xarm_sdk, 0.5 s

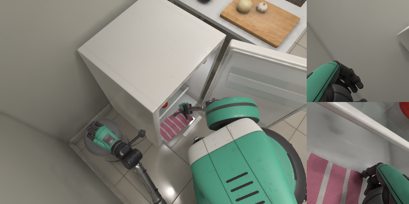R 224 -503 114, -19 21 -96, 29 -92 -26, 71, tips 15 -12 123, 15 105 124, 6 44 74, -10 40 66, -22 39 60. L 691 -209 804, 55 -46 -70, -54 44 -72, 20, tips 15 -29 125, 21 -64 125, 4 -64 125, -12 -65 122, -28 -68 109. Camera 425 42 1637, 2 -40 -92, -100 5 -5
right.set_servo_cartesian([223.9, -503.0, 114.0, -165.0, 6.6, 19.2])
right.set_gripper_position(629)
right.move_thumb(14.9, -11.8, 123.1)
right.move_index(14.6, 104.9, 123.9)
right.move_middle(6.1, 43.6, 74.2)
right.move_ring(-9.9, 40.2, 65.9)
right.move_little(-21.7, 39.0, 59.5)
left.set_servo_cartesian([691.3, -209.1, 803.9, -134.1, -0.3, -129.5])
left.set_gripper_position(174)
left.move_thumb(15.2, -29.5, 124.5)
left.move_index(21.1, -64.0, 125.3)
left.move_middle(4.1, -64.3, 125.3)
left.move_ring(-12.5, -64.9, 121.6)
left.move_little(-28.1, -67.5, 108.8)

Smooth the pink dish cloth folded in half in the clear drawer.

right.set_servo_cartesian([215.6, -510.7, 110.8, -165.1, 6.7, 19.2])
right.set_gripper_position(626)
right.move_thumb(14.9, -11.8, 123.2)
right.move_index(14.6, 104.8, 124.1)
right.move_middle(6.1, 44.0, 74.2)
right.move_ring(-10.4, 40.2, 66.0)
right.move_little(-20.9, 39.0, 59.6)
left.set_servo_cartesian([691.3, -209.0, 803.9, -134.1, -0.3, -129.6])
left.set_gripper_position(180)
left.move_thumb(15.0, -28.8, 124.4)
left.move_index(21.1, -64.2, 125.4)
left.move_middle(4.1, -64.0, 125.8)
left.move_ring(-12.5, -65.0, 121.6)
left.move_little(-28.0, -67.7, 108.8)
